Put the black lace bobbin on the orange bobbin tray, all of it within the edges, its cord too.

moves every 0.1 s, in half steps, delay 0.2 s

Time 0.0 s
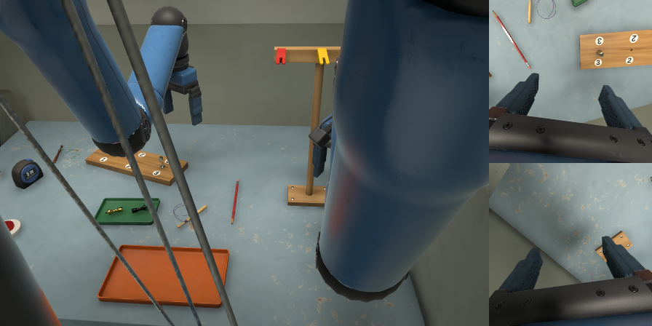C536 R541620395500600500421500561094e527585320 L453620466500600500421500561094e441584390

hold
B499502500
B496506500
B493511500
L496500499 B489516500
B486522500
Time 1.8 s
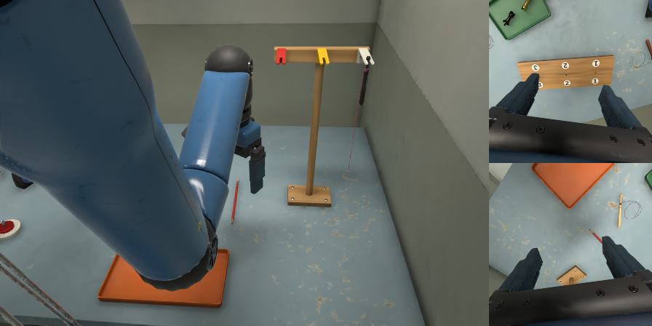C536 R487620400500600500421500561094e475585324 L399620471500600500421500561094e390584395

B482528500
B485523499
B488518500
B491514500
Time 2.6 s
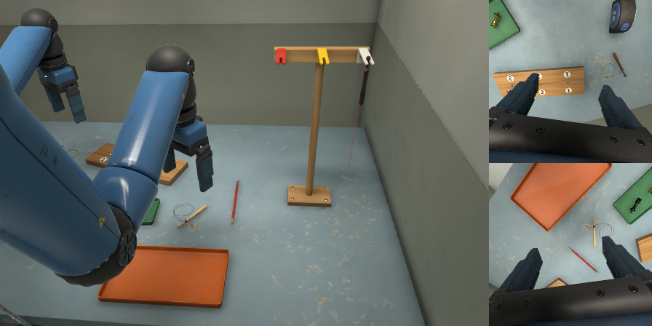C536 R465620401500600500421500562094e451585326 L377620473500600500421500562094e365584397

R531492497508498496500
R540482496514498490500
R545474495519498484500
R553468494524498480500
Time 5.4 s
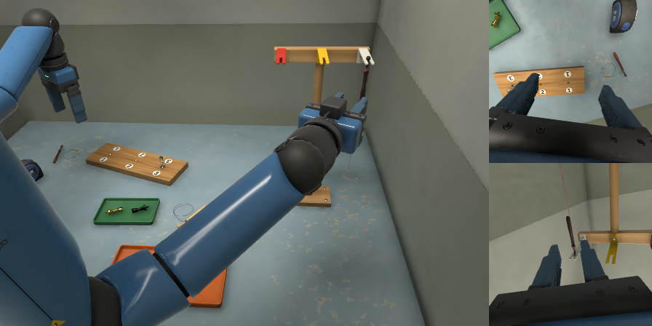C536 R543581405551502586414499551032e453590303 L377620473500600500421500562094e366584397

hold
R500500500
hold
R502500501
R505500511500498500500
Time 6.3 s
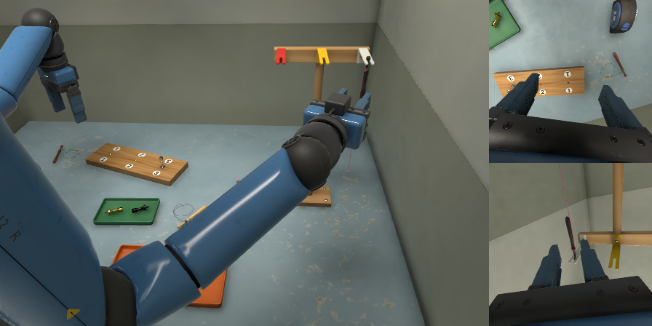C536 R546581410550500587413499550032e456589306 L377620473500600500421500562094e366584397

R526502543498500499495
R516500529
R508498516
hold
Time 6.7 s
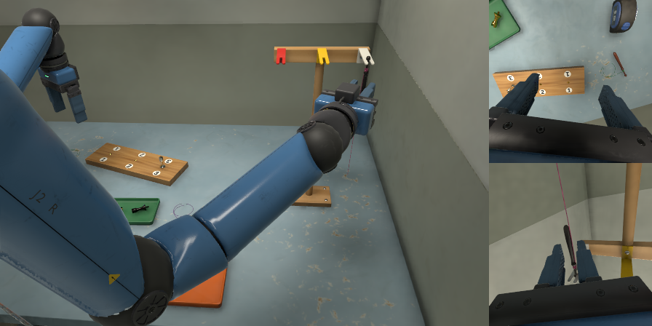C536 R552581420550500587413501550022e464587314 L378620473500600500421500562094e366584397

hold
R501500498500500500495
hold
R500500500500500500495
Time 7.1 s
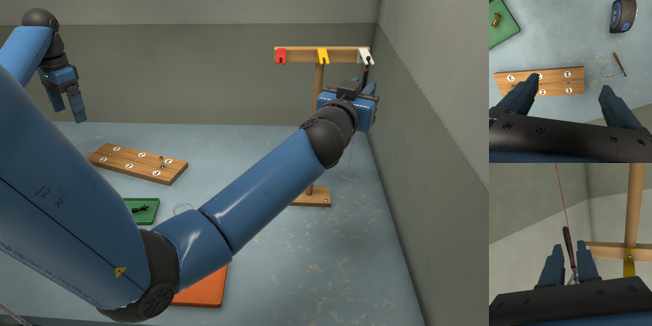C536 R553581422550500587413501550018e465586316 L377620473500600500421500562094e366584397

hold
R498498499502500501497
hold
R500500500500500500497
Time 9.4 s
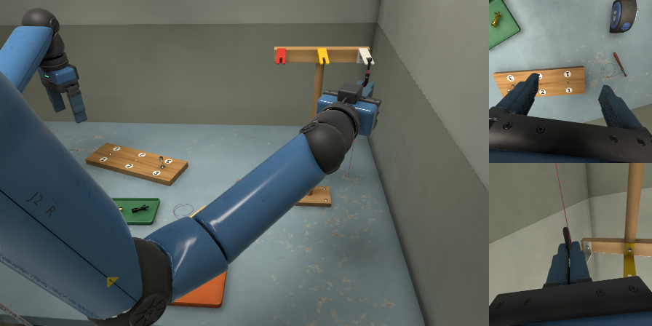C536 R552581417550500587413500550007e463587312 L377620473500600500421500562094e366584397

R423500446484498508500
R407500451480496511500
R400500459479494512500
R395504468476494513500
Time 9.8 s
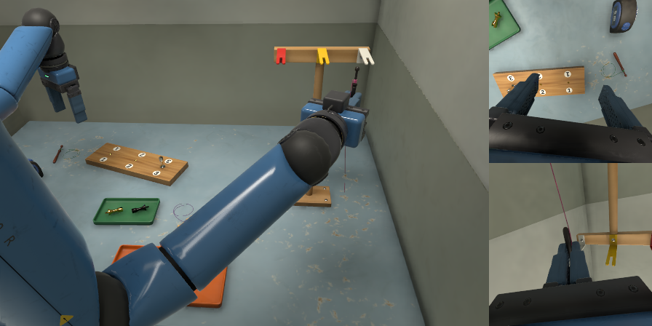C536 R541580405548508587413500549008e453590303 L378620473500600500421500562094e366584397

R394506474474494513500
R393508481472494515500
R392512487472494515500
R389514490471494514500
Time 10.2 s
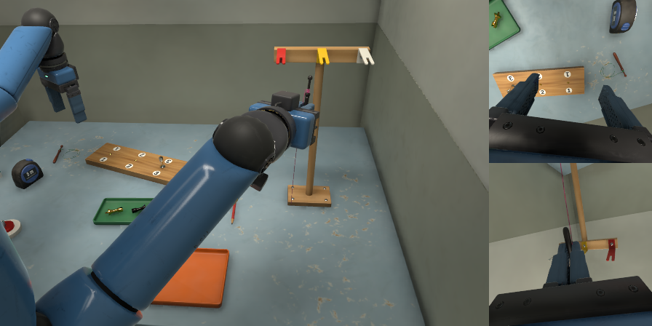C536 R518581397543528586411500545008e441590292 L377620473500600500421500561094e365584397

R390514493471492514500
R390516496471492514500
R389520495471492514500
R390522493471492514500
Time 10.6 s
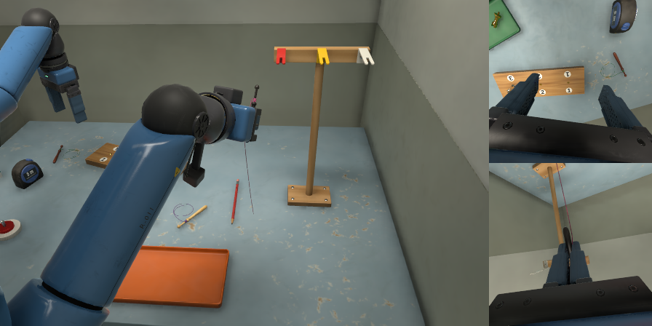C536 R495584394536550579409500542008e439590285 L377620473500600500421500562094e366584397

R391524492469492513500
R390526489469492513500
R392530487471494514500
R398532485472494512500
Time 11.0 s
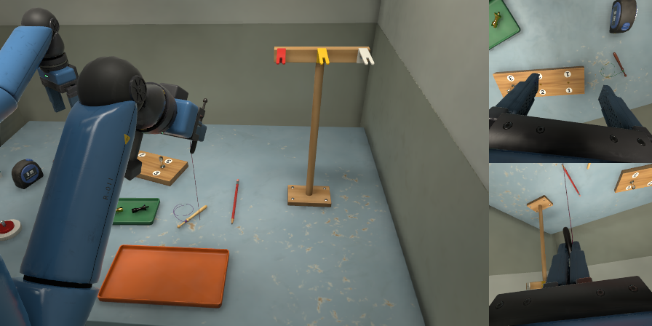C536 R471588392527569567407501538008e443590286 L377620473500600500421500562094e366584397

R405530482473492510500
R418528481477494508500
R431526483480494508500
R444520485485496507500
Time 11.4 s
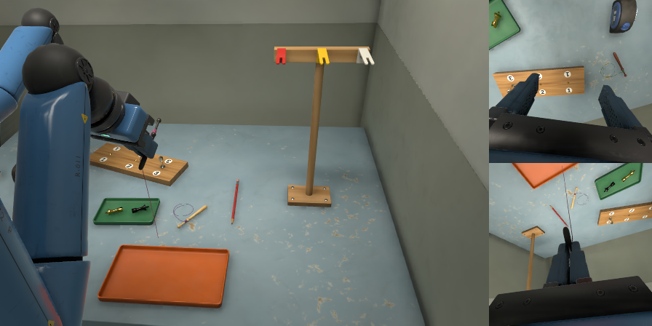C536 R450595388519583552406500534008e446590292 L377620473500600500421500562094e366584397

R456516489488496506500
R471512492490496503500
R482506495
hold
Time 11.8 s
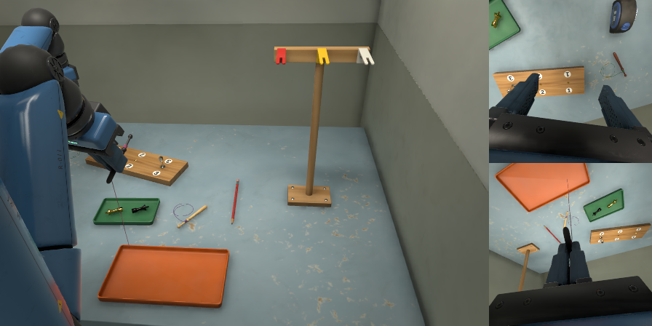C536 R438599384514589542405500532008e446591295 L377620473500600500421500562094e366584397

R498502499499500502500
hold
hold
hold
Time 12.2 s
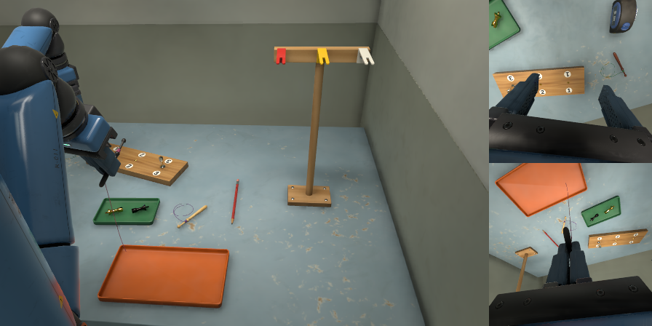C536 R436600384513590540405500531008e445591295 L377620473500600500421500562094e366584397

hold
hold
hold
hold
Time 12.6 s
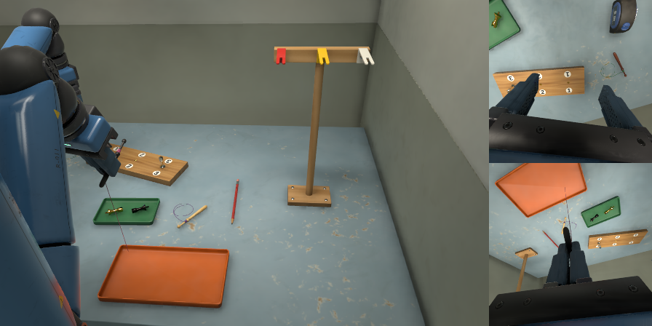C536 R436600384513591540405500531008e445591295 L377620473500600500421500562094e366584397

hold
hold
hold
hold
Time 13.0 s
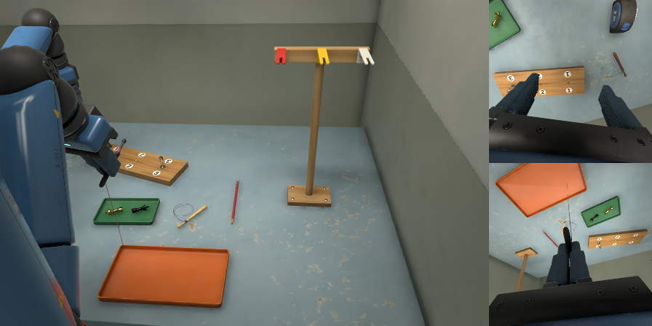C536 R436600384513591540405500531008e445591295 L377620473500600500421500562094e366584397

hold
hold
hold
hold
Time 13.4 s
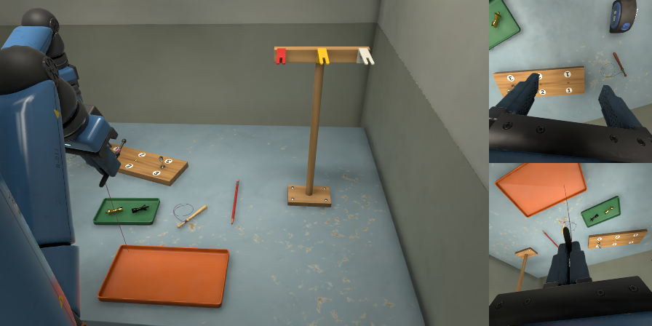C536 R436600384513591540405500531008e445591295 L377620473500600500421500562094e366584397

hold
hold
hold
hold
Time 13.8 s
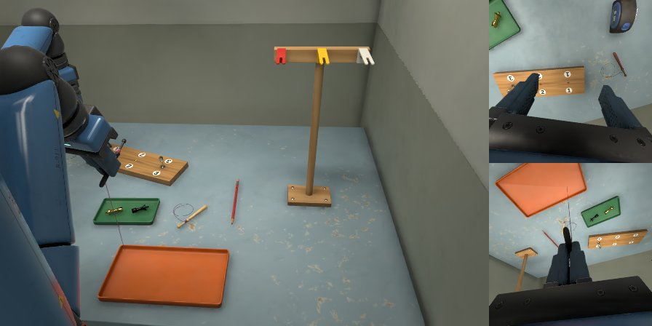C536 R436600384513591540405500531008e445591295 L377620473500600500421500562094e366584397

hold
hold
hold
hold
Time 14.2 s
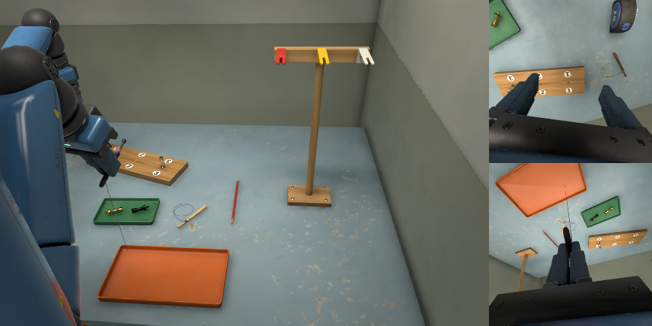C536 R436600384513591540405500531008e445591295 L377620473500600500421500562094e366584397

hold
hold
hold
hold
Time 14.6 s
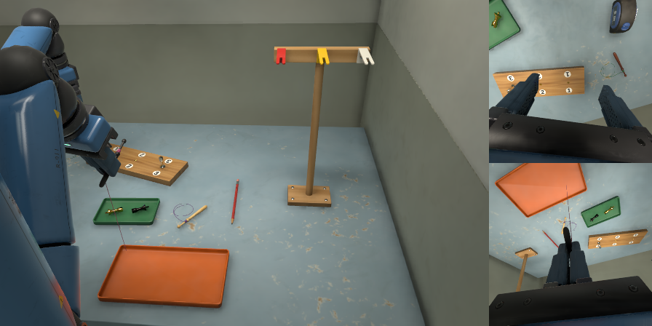C536 R436600384513591540405500531008e445591295 L377620473500600500421500562094e366584397

hold
hold
hold
hold
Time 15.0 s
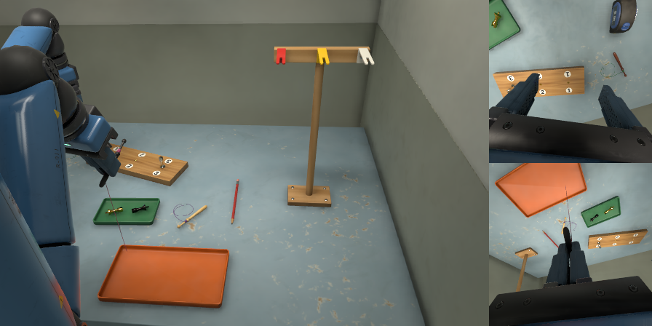C536 R436600384513591540405500531008e445591295 L377620473500600500421500562094e366584397

hold
hold
hold
R498500499
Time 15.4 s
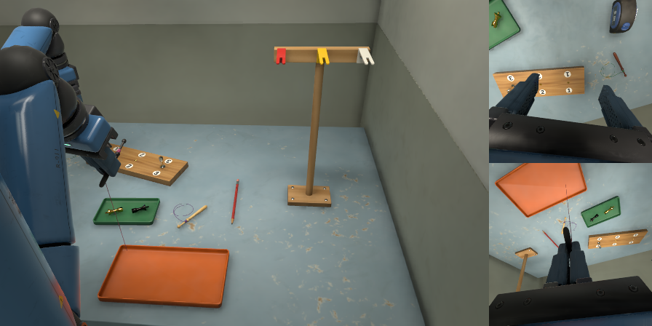C536 R436600384513591540405500531008e445591295 L377620473500600500421500562094e366584397

R498508499499500502500
R500522500496500502500
R503542502493500503500
R506558502490500503500
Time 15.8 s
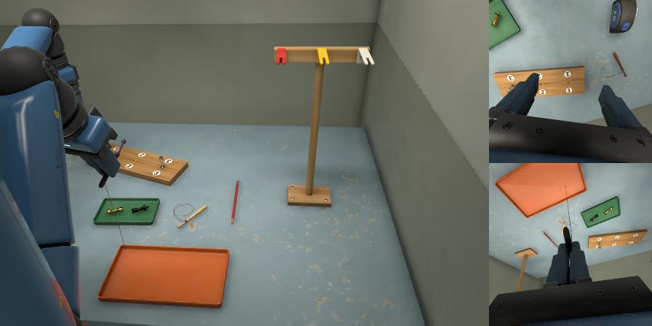C536 R435601384513591540405500531008e446591295 L377620473500600500421500562094e366584397

R510570500489500505500
R517574497488500504500
R526572494487500505500
R533568491487500505500
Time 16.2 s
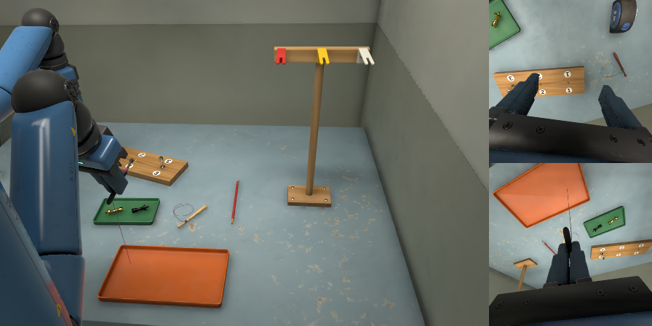C536 R437613384511594534405500531008e446591293 L377620473500600500421500562094e366584397

R540566489485500504500
R546564486485500504500
R549560486485500504500
R550558484485500504500
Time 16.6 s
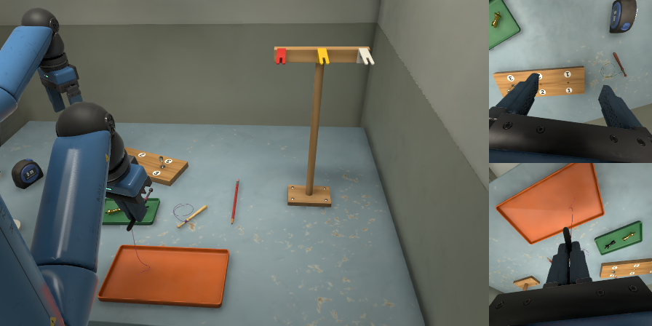C536 R444629382507597523405500531008e446590292 L377620473500600500421500562094e366584397

R552556485487500505500
R552554485487500505500
R549552486488500504500
R546552486489500502500
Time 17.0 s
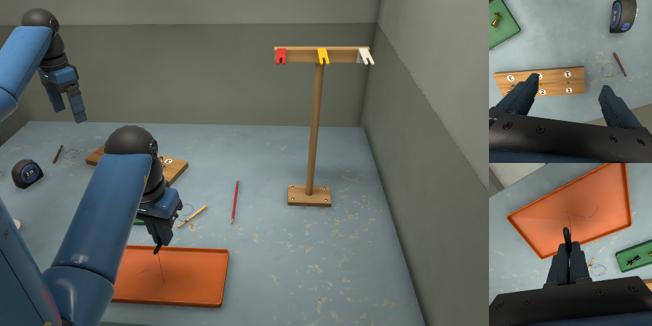C536 R455642379503599512405499531008e445591293 L377620473500600500421500562094e366584397

R542552488490500500500
R536550491492500501500
R526546491
R518540495497500500500
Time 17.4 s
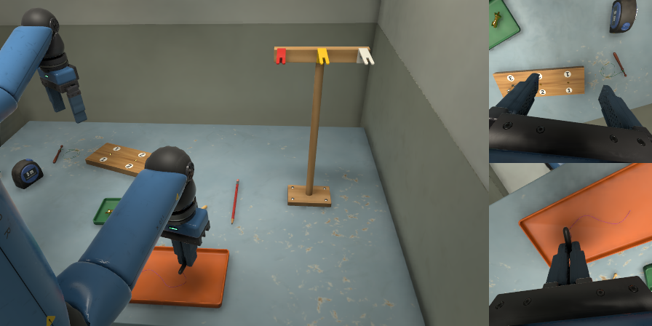C536 R465654376501600503405500531008e445591297 L377620473500600500421500562094e366584397

R511534495
R504526498
R501516498
R500508500
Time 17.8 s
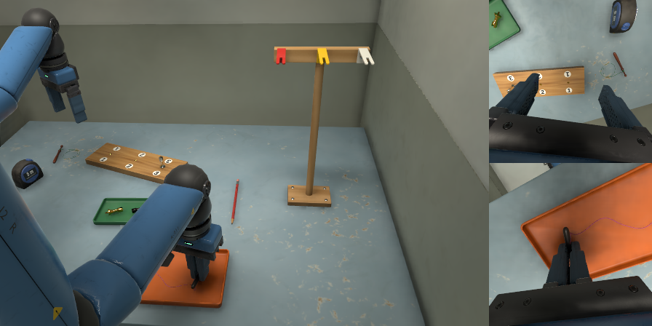C536 R470664375499600500405499531008e446590300 L377620473500600500421500562094e366584397

R500504500
hold
hold
hold
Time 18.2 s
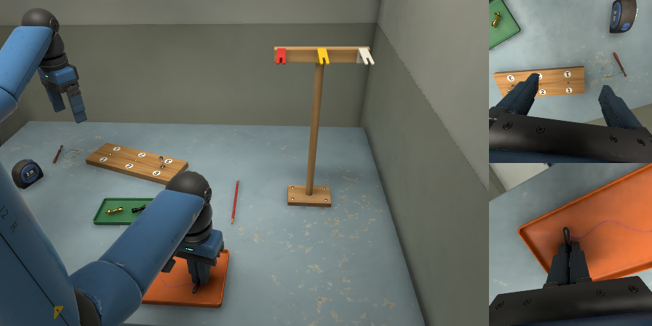C536 R470666375500600500405500531008e447590301 L377620473500600500421500562094e366584397

hold
hold
hold
hold
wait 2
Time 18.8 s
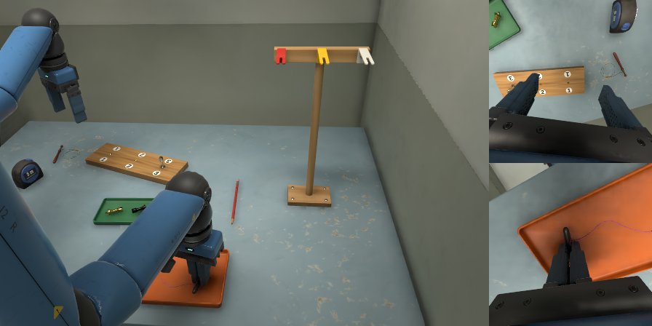C536 R470666375500600500405500531008e446590300 L377620473500600500421500562094e366584397

hold
hold
hold
R500500500500500500516
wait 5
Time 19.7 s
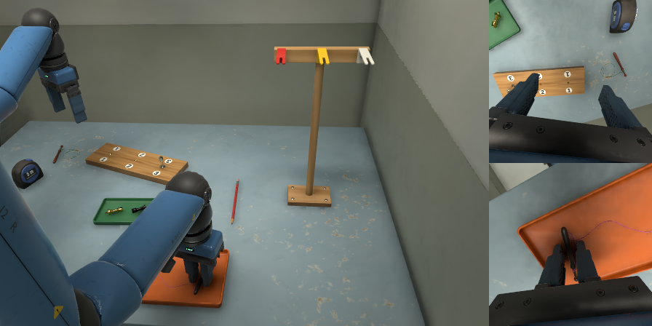C536 R470666375500600500405500531024e447590301 L377620473500600500421500562094e366584397

R500494500
R500484500
R500470497500500500530
R499450494
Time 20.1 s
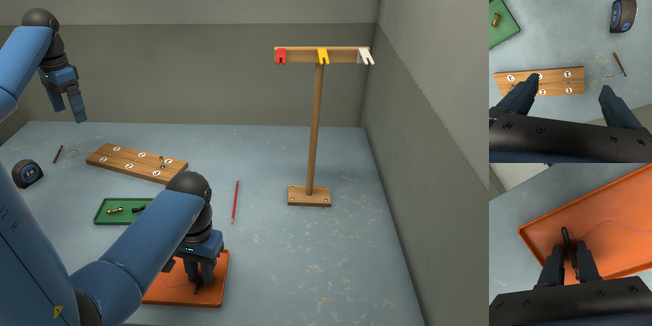C536 R470666375500600500405500531024e446590300 L377620473500600500421500562094e366584397

R499432492500500500540
R496418488500500500540
R496416485500500500540
R494424484500500500540
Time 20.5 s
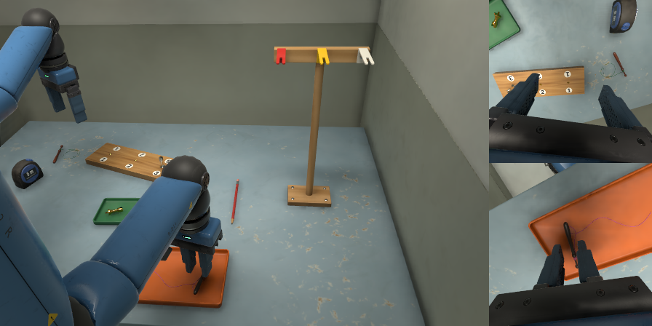C536 R470655374500600500405500531030e446591298 L377620473500600500421500562094e366584397

R495440487497500500535
R497460490
R498478496500500500500
R500490497
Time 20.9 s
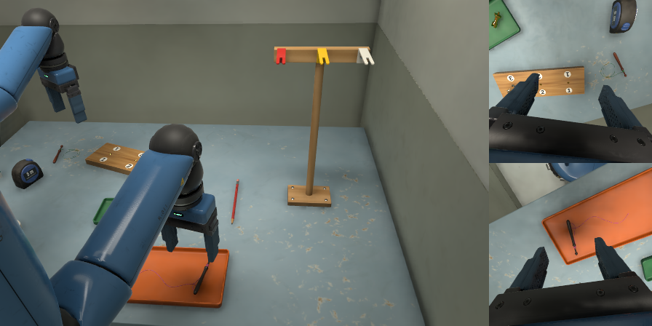C536 R468639371500600500405500531080e445591295 L377620473500600500421500562094e366584397

hold
R500500500
hold
hold
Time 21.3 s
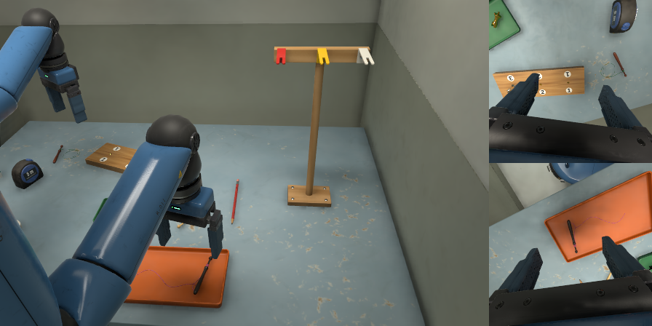C536 R468636370500600500405500531094e445591295 L377620473500600500421500562094e366584397

hold
hold
hold
hold
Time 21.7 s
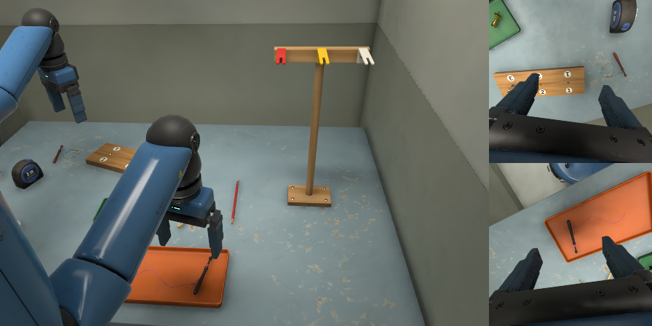C536 R468636370500600500405500531094e445591295 L377620473500600500421500562094e366584397

hold
hold
hold
hold
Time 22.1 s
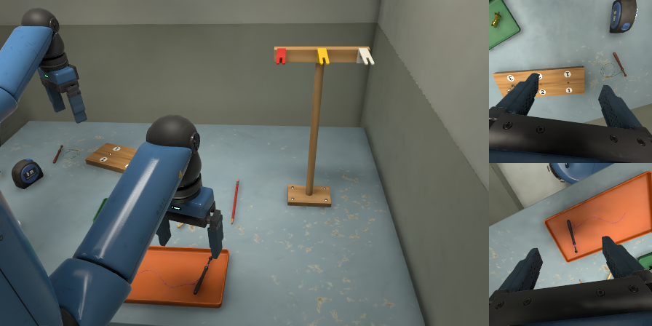C536 R468636370500600500405500531094e445591295 L377620473500600500421500562094e366584397

done
